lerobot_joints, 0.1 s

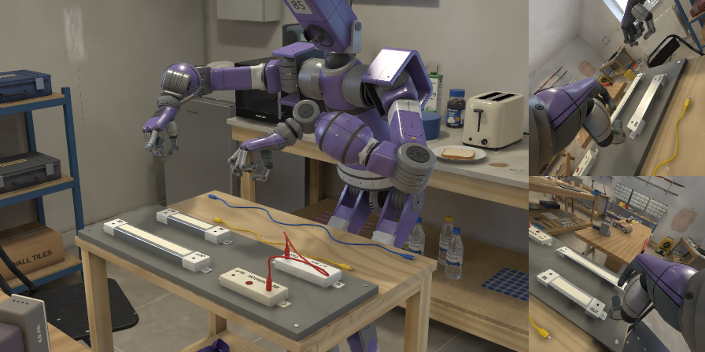R joints 108 58 -75 105 71 -57 42, 582 -174 186, 5 24 -97, 97 20 10, 12, tips 17 28 106, 17 66 108, 7 43 74, -10 40 66. L joints 80 44 -55 131 31 -74 38, 508 66 158, 37 -3 -93, -79 52 -33, 13, tips 17 -27 106, 18 -66 108, 6 -44 74, -10 -41 66. Torso joints 418. Base. Camera 1578 1277 689, -65 -70 -31, -73 69 -1
{"right_j1.pos": 108.4, "right_j2.pos": 58.0, "right_j3.pos": -74.9, "right_j4.pos": 105.2, "right_j5.pos": 71.1, "right_j6.pos": -57.1, "right_j7.pos": 42.3, "right_grip.pos": 13, "right_thumb_x.pos": 17.0, "right_thumb_y.pos": 27.5, "right_thumb_z.pos": 106.0, "right_index_x.pos": 17.3, "right_index_y.pos": 66.3, "right_index_z.pos": 107.7, "right_middle_x.pos": 6.6, "right_middle_y.pos": 43.3, "right_middle_z.pos": 74.3, "right_ring_x.pos": -9.8, "right_ring_y.pos": 40.4, "right_ring_z.pos": 66.1, "left_j1.pos": 79.6, "left_j2.pos": 44.3, "left_j3.pos": -54.7, "left_j4.pos": 131.5, "left_j5.pos": 30.6, "left_j6.pos": -74.4, "left_j7.pos": 38.3, "left_grip.pos": 13, "left_thumb_x.pos": 17.4, "left_thumb_y.pos": -27.5, "left_thumb_z.pos": 106.2, "left_index_x.pos": 17.6, "left_index_y.pos": -66.4, "left_index_z.pos": 107.6, "left_middle_x.pos": 6.4, "left_middle_y.pos": -43.7, "left_middle_z.pos": 74.1, "left_ring_x.pos": -9.6, "left_ring_y.pos": -40.6, "left_ring_z.pos": 65.6, "t1.pos": 418.0, "forward.pos": 0.0, "left.pos": 0.0, "turn_left.pos": 0.0}

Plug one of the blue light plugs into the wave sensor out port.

{"right_j1.pos": 108.4, "right_j2.pos": 58.0, "right_j3.pos": -74.9, "right_j4.pos": 105.2, "right_j5.pos": 71.1, "right_j6.pos": -57.1, "right_j7.pos": 42.2, "right_grip.pos": 13, "right_thumb_x.pos": 17.0, "right_thumb_y.pos": 27.4, "right_thumb_z.pos": 106.0, "right_index_x.pos": 17.3, "right_index_y.pos": 66.2, "right_index_z.pos": 107.6, "right_middle_x.pos": 6.6, "right_middle_y.pos": 43.3, "right_middle_z.pos": 74.5, "right_ring_x.pos": -9.8, "right_ring_y.pos": 40.4, "right_ring_z.pos": 66.2, "left_j1.pos": 79.3, "left_j2.pos": 33.7, "left_j3.pos": -55.9, "left_j4.pos": 133.2, "left_j5.pos": 26.4, "left_j6.pos": -86.5, "left_j7.pos": 49.2, "left_grip.pos": 13, "left_thumb_x.pos": 17.3, "left_thumb_y.pos": -27.5, "left_thumb_z.pos": 106.2, "left_index_x.pos": 17.0, "left_index_y.pos": -66.6, "left_index_z.pos": 107.5, "left_middle_x.pos": 6.4, "left_middle_y.pos": -43.4, "left_middle_z.pos": 73.7, "left_ring_x.pos": -9.5, "left_ring_y.pos": -40.6, "left_ring_z.pos": 65.7, "t1.pos": 417.9, "forward.pos": 0.0, "left.pos": -0.1, "turn_left.pos": 0.0}
